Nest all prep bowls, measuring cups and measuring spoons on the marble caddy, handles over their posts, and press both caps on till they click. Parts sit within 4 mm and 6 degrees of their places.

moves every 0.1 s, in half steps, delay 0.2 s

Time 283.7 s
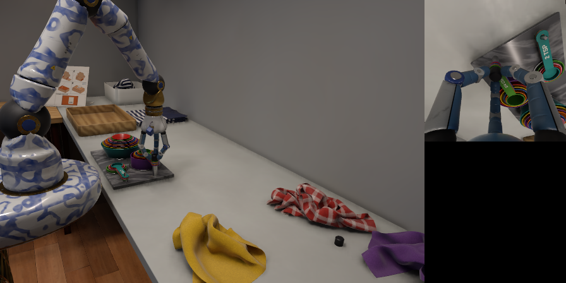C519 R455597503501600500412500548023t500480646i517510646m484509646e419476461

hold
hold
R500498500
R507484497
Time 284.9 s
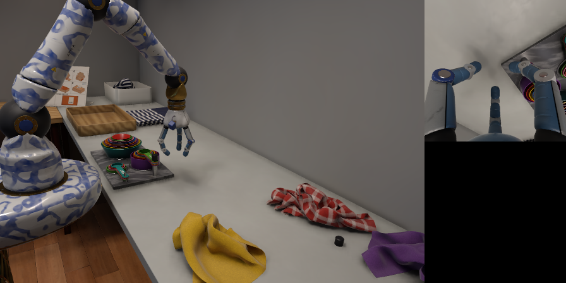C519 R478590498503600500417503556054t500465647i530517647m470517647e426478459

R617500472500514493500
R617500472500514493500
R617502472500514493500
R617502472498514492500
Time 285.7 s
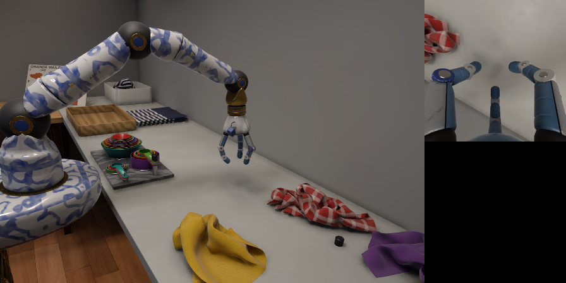C519 R530590486510599496431510572054t500465647i530517647m470517647e453503460

R555502489
R529500495501502496500
hold
R502500501
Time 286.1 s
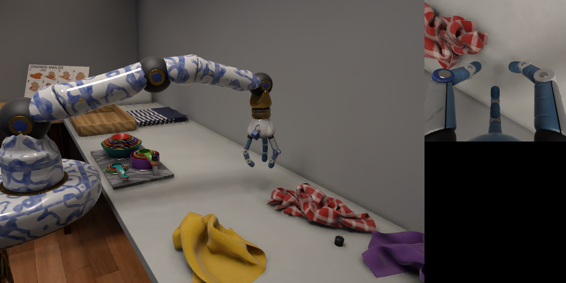C519 R549590482512599495437512577054t500465647i530517647m470517647e464524460

R500500500
hold
hold
B500497500
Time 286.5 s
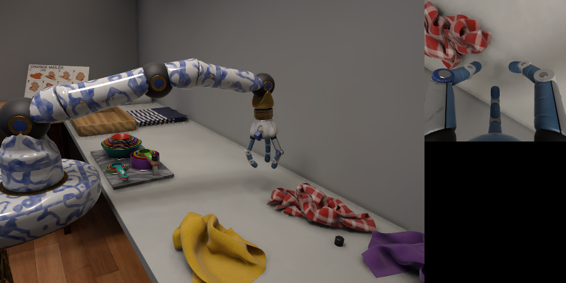C519 R550591481514599495437512577054t500465647i530517647m470517647e464525460

B500489500
B500480500
R502500497 B500472500
B501465500
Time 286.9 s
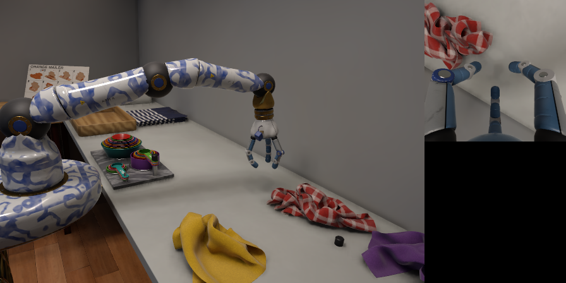C519 R551590480514599495437513577054t500465647i530517647m470517647e465525458

B501458500
B500452500
B500448500
B501446499
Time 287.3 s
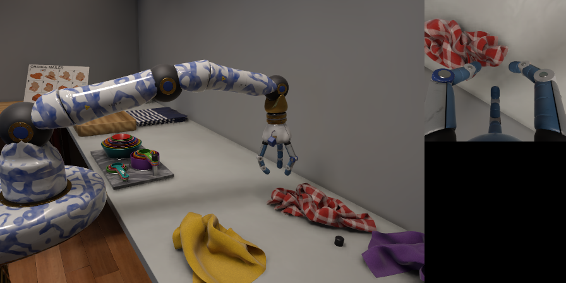C519 R559591467514599495437513577054t500465647i530517647m470517647e473525445

B501444499
B501444500
B501446500
B500450500
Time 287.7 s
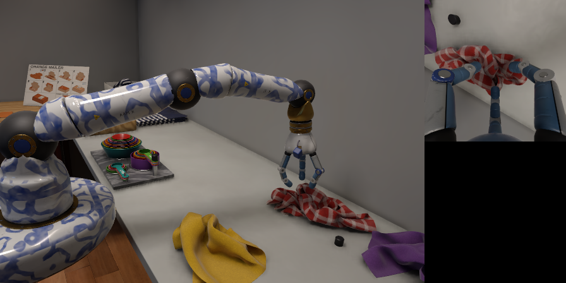C519 R572591446514599495437513577054t500465647i530517647m470517647e486525425

B500454500
B501460500
B501467500
B500475499
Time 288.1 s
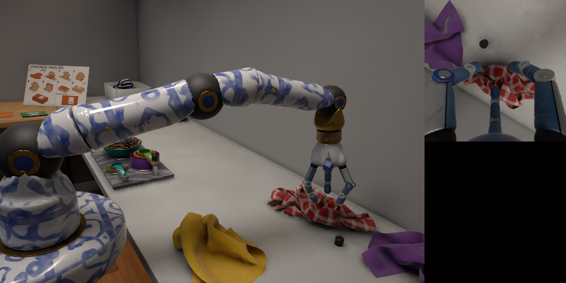C519 R584590427514599495437512577054t500465647i530517647m470517647e498525406

B500483499
hold
hold
hold
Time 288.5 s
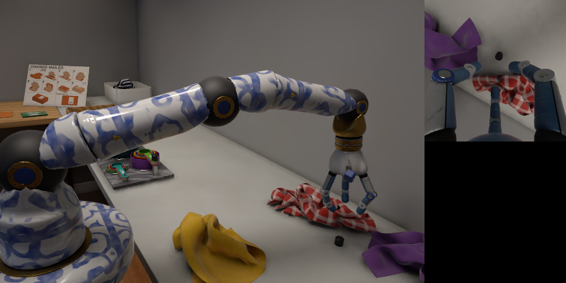C519 R590590417514599495438512577054t500465647i530517647m470517647e504525396

hold
hold
hold
R499514502
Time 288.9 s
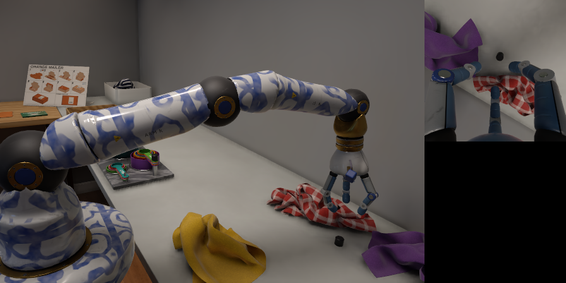C519 R591590417514599495438513577054t500465647i530517647m470517647e504525396

R499532502
R499546502
R499554502
R499546502
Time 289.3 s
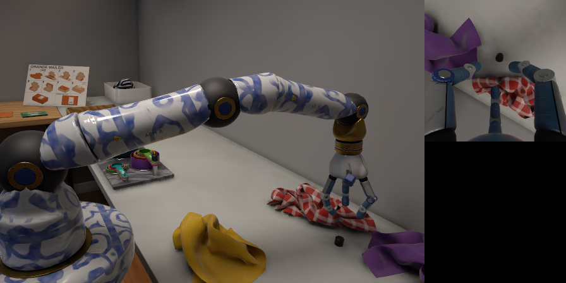C519 R590594417514599495438513577054t500465647i530517647m470517647e505526396

R499530502
R499516502
hold
hold
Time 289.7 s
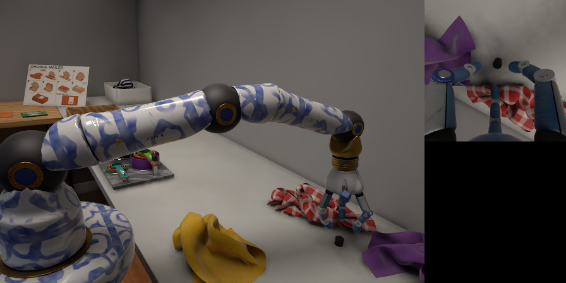C519 R590604418514599495438513577054t500465647i530517647m470517647e505529396

hold
R502512501497488501500t500505500i496497500m505497500
R504524501497478501500
R503536502497474501500t500505500i496498500m505497500
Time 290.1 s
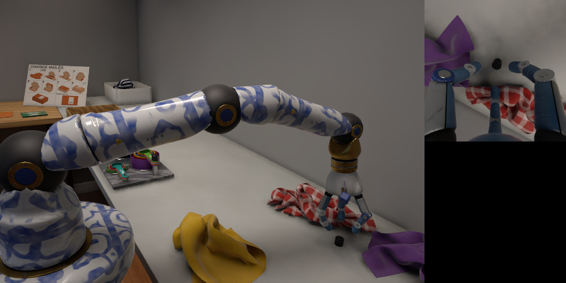C519 R590605418514599495437513576054t500465647i530517647m470517647e505529396

R502542501497476501500t500505500i495498500m505497500
R502540501497486501500t500505500i495498500m505497500
R503534499t500505500i496498500m505497500
R500520500500498500500t500505500i496497500m505497500
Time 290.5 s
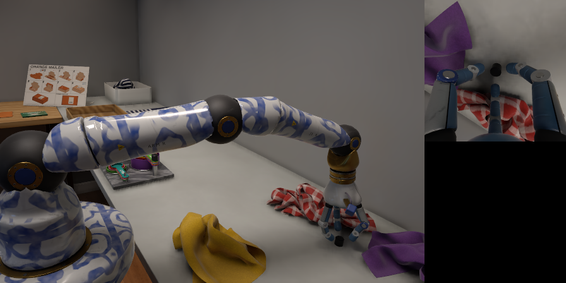C519 R591613418514599495424514563041t500472647i525514647m476514647e506534396

Rt500505500i496497500m505497500
R500498500t500505500i496497500m505497500
Rt500505500i495498500m505497500
Rt500505500i495498500m505497500
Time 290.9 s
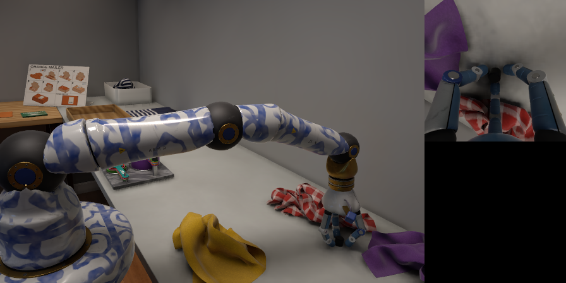C519 R591617418514599495423514562028t500478647i520511647m482510647e507537397

Rt500505500i495498500m505497500
Rt500501500i495497500m501499500
Rt500504498i495497498m506497497
Rt500512494i486491491m516491490
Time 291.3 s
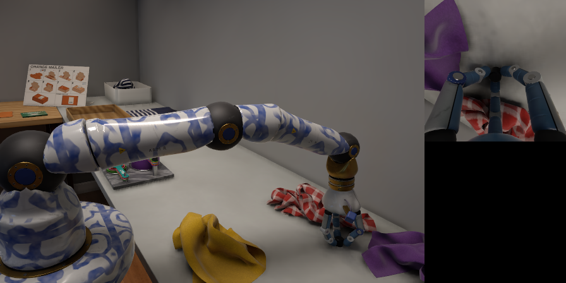C519 R591616418514599495423514562019t500482647i516510647m485508648e507537397

Rt500517491i481489487m521488486
Rt500516492i482489488m520488487
Ri482490489
hold
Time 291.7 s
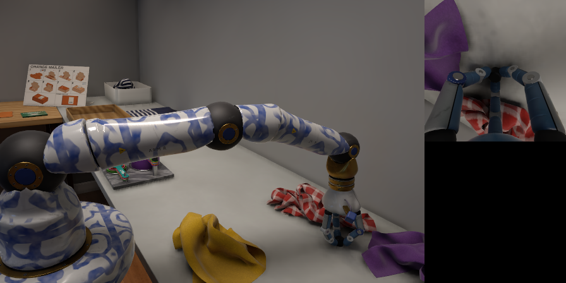C519 R591617418514599495423514562016t500483646i514508646m487508646e507537397

hold
R497478501
R492454504500498500500
R468438515500494500500
R439432527499488502500
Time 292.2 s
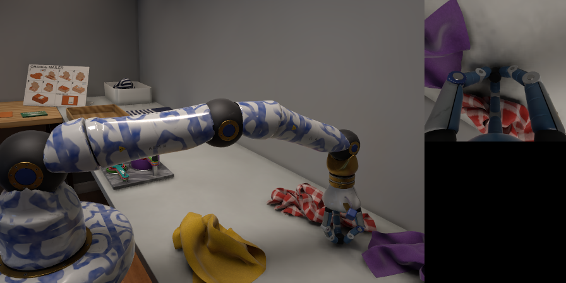C519 R591613418514599495423514562016t500483646i514508646m487508646e507536397

R412442538499480502500t500516492i481490489m520488487
R398460545501476503500t500518491i479489487m523486485
R391478548499476504500t500520489i477487484m525485482
R390490550499476504500t500521488i476486483m526484481
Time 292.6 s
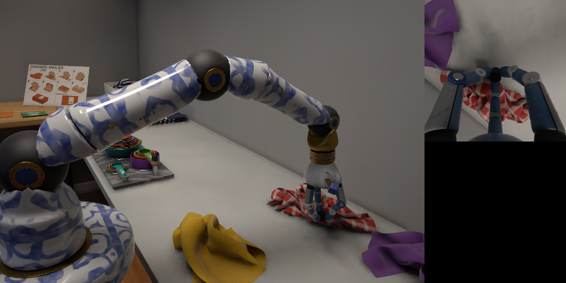C519 R576601425515599496416514553016t500483646i514508646m487508646e499513397

R389496551499476504500
R388498550499476504500
R388500550501474503500
R389500551499474502500
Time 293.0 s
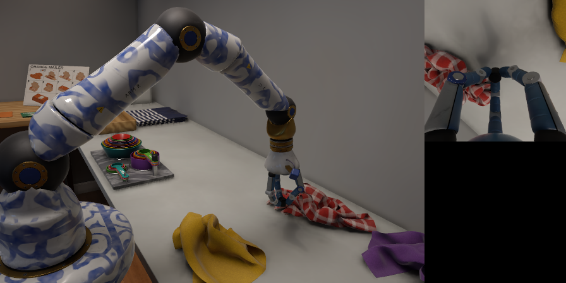C519 R551599436514599499408513537016t500484646i514508646m487508646e486496399

R389500551499476502500
R390500550501476503500
R389500549501474503500
R389500549499476502500
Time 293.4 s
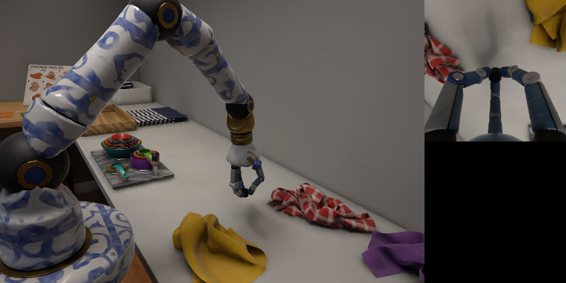C519 R526599447513599501403513518016t500484646i514508646m487508646e475487402

R389500551499476502500t500518491i478488486m523485484e454484522
R389500551501474503500t500514493i483491490m519488488e454486522
R390500550501476503500
R389500549499476502500t500517492i480489488m521486486
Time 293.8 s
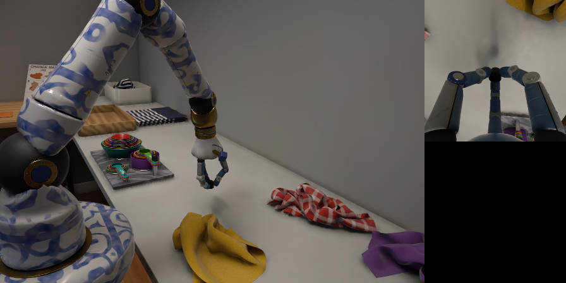C519 R502599458513599504401513499016t500484646i514508646m487508646e464482405

R390500550500476500500t500515493i483490490m519487488
R390498550502476501500
R389500549502476501500m519488488
R390500550500474500500
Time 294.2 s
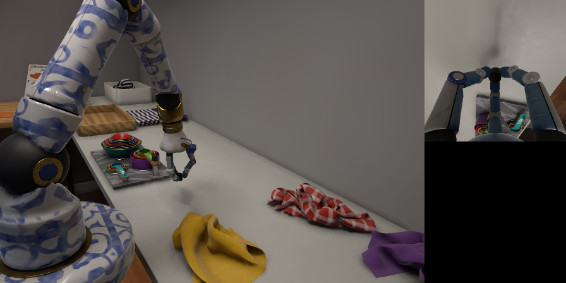C519 R477599469512599506403513481016t500484646i514508646m486507647e454480410

R390500550500474500500
R391500548501476498500
R395500546503478499500
R405500542502480501500
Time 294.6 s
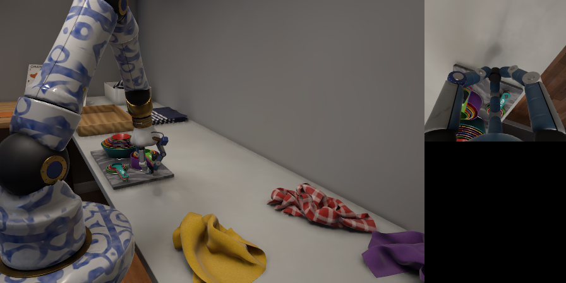C519 R452599480511599508408513462016t500484646i514508646m486507647e446481416

R429500532500484500500
R455500521500488500500
R477500509502494501500
hold
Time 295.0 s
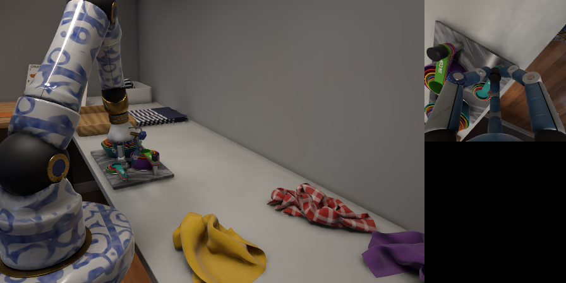C519 R434599489510599510415514450016t500484646i514508646m486507647e439484422

hold
hold
R501502498
R500506500
R500510500
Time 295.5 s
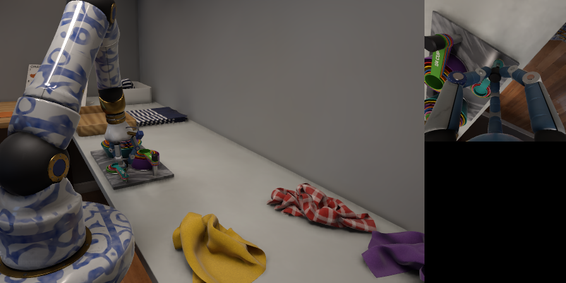C519 R432599489510599511415514449016t500484646i514508646m486507647e438484423

R500510500
R500510500501500503500
R500510500
R500510500
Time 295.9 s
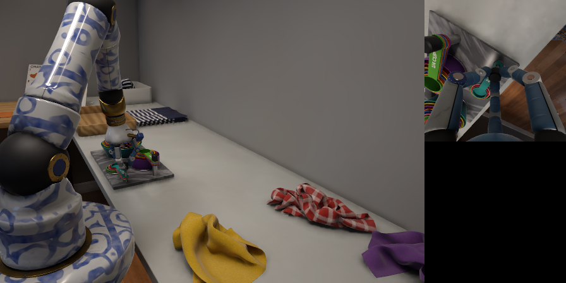C519 R432601489510599511415514449016t500484646i514508646m486507647e438485424

R498510499
R500512500
R500512500
R500510500
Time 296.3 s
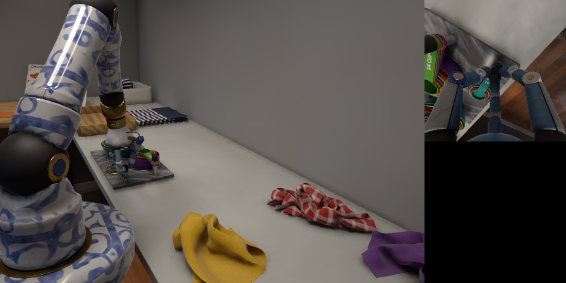C519 R432603489508599511415513449016t500484646i514508646m486507647e439486425

R500510500
R500510500t499516492
R500512500t499515492
R501512498
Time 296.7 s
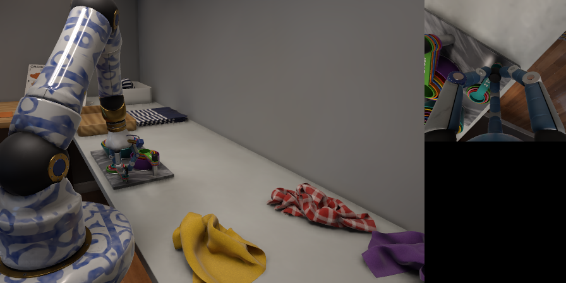C519 R432606489508599511415513449016t500484646i514508646m486507647e439487426

R501510498t499516492i482490489m520487487
Rt499518491i479488487m523486485
Rt499520489i477487485m525484482
Rt499521488m526484481
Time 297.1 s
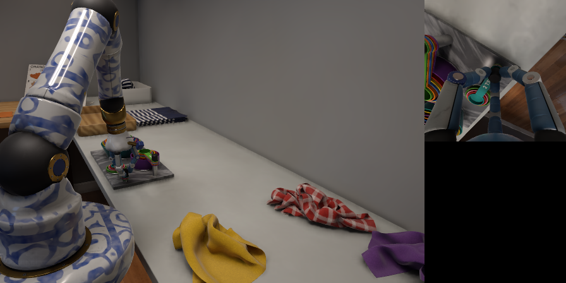C519 R432607489508599511415513449016t500484646i514508646m486507646e438488427

Rt499521488
R502506501i477487485m526484482
R502500501
R500498500
hold
Rt499519490i479487487m524485484
Rt499515493i484490491m519488488
Rt499515493
R502498501t499515493
R502496501t499515492
Rt499516491i482489489m520487487
Rt499518490i480488487m523485485
Rt499520489i477486485m525484482
Rt499521488i476486484m526483481
Rt499521488
R500500500t499521488
hold
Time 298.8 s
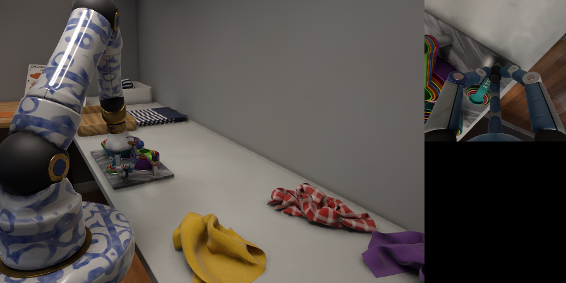C519 R432607490508599511415513449016t500484646i513509646m487507647e439488427

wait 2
Rt499514493i484490491m518489489
Rt500503498i496498498m505497498
Rt500499500i501500500m499500500
Rt500499500i501501500m499501500
Rt500499500i501501500m498501500
Rt500498500i501501500
Rt500493500i506503500m493504500
Rt500488500i513506500m489507500
Rt500484500i516508500m485509499
Rt500482500i517509500m484509499
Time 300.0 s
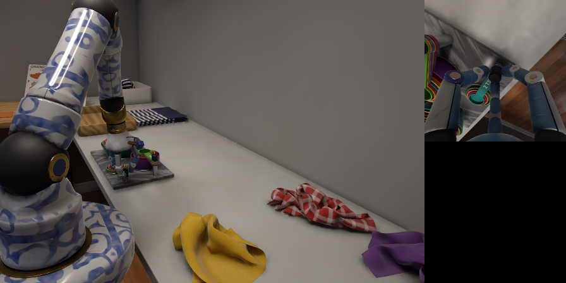C519 R432607490508599511415513449027t500478646i518511646m482510647e439488427

Rt500481500i516509500m483509500
Rt500481500i516509500m483510500
Rt500482500i516510500m483510500
Rt500482500i517510500m483510500
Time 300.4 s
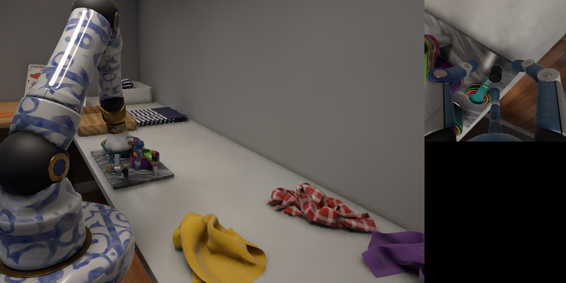C519 R432607490508599511415513449070t500456647i537521646m463521647e439488427

Rt500482500i517510500m483510500
Rt500482500i517509500m484509500
Rt500481500i516509500m484509500
Rt500488500
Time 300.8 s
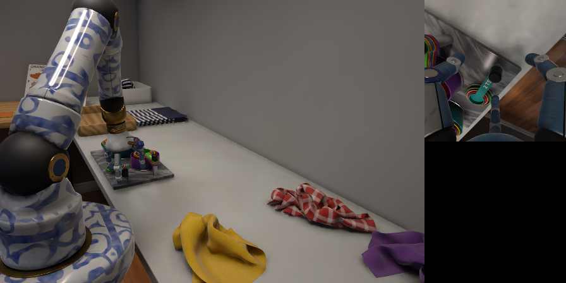C519 R432607490508599511415513449116t500433647i557533647m443533647e439488427

hold
Ri502501500m498501500
hold
hold
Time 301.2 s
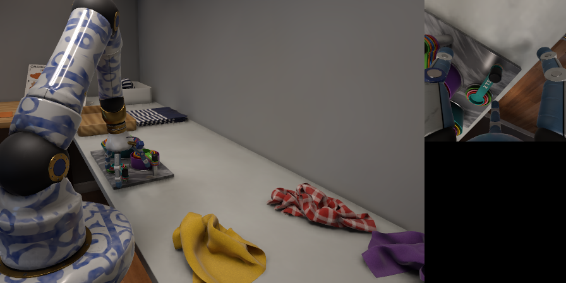C519 R432607490508599511415513449142t500418647i571541647m430541647e439488427

R501492498
R501472498
R500448500
R500420500
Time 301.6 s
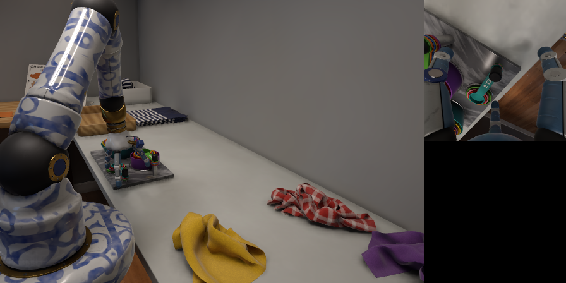C519 R432606489508599511415513449142t500418647i571541647m429541647e439487427

R497400501499500502500
R492390502496498502500
R485390504496496502500
R476402508495496504500
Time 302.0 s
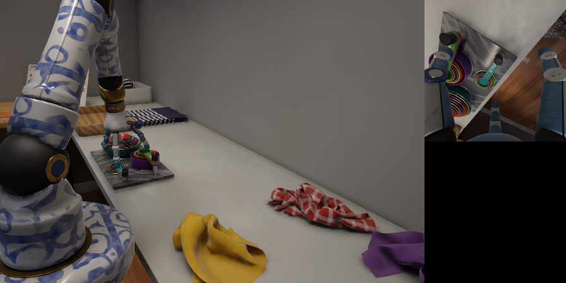C519 R431587490508599511415513449142t500418647i571541647m429541647e439481418

R465424510491494506500
R450458515488492507500
R443484517487490508500
R450498515488492507500
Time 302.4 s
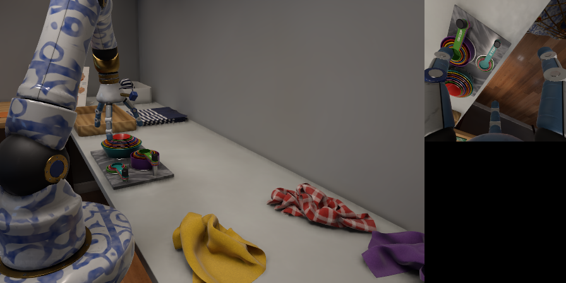C519 R425568491505600507417508445142t500418647i571541647m429541647e438477412

R463500509492494504500
R482500502
R496500499
hold
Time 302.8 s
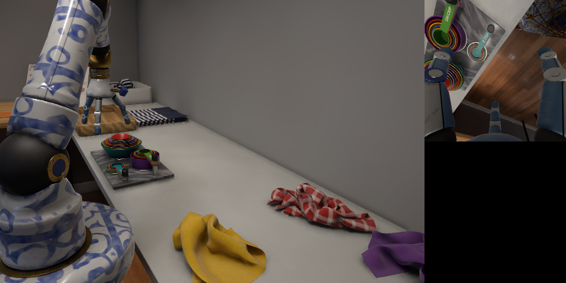C519 R415567494501600500420500440142t500418647i571541647m429541647e436481419

R500500500
hold
hold
hold
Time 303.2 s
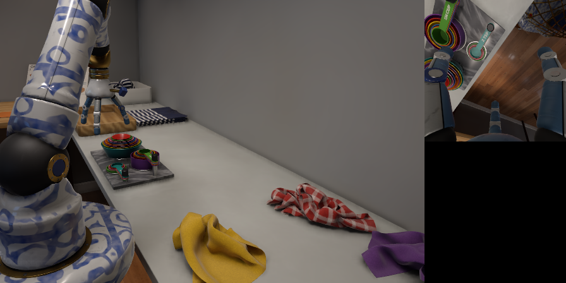C519 R415567494500600500420500440142t500418647i571541647m429541647e436481420

hold
hold
hold
hold
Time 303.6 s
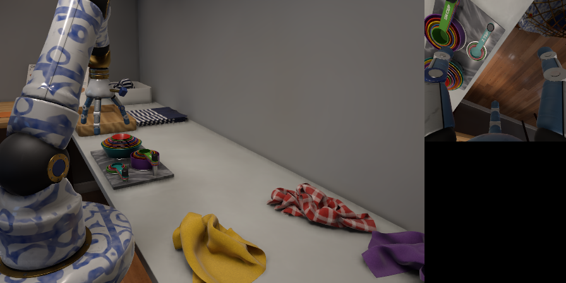C519 R415567494500600500420500440142t500418647i571541647m429541647e436481420

done
